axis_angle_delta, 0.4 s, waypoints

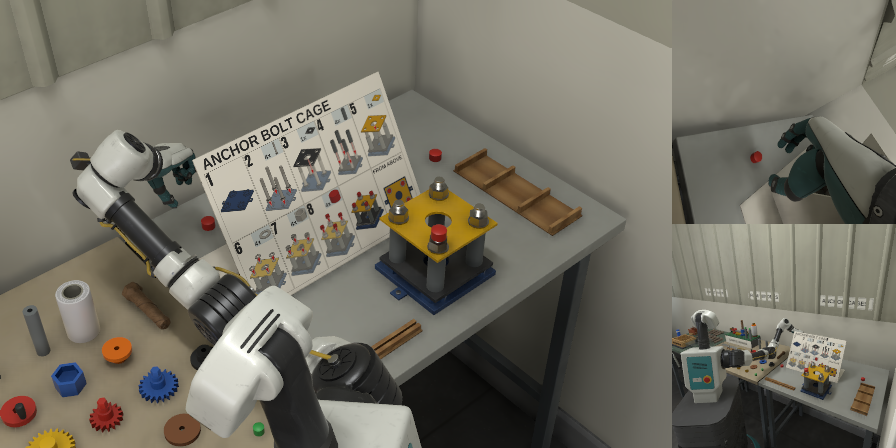R 531 -639 138, -19 -18 -97, 5 -98 17, 42, tips 15 19 124, 24 75 125, 6 75 125, -10 41 66, -21 39 60. Base. Camera -143 579 1237, 22 -72 -66, -96 -27 -2

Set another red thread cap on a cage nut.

position: -0.6 -5.7 -8.8; rotation: 0.34 -0.12 -0.93 9.6; gripper: 4.2; thumb: 0.0 0.0 0.0; index: -0.1 0.0 0.0; middle: -0.1 0.0 0.0; ring: 0.0 0.0 0.0; little: 0.0 0.0 0.0
base: 0.0 0.0 0.0
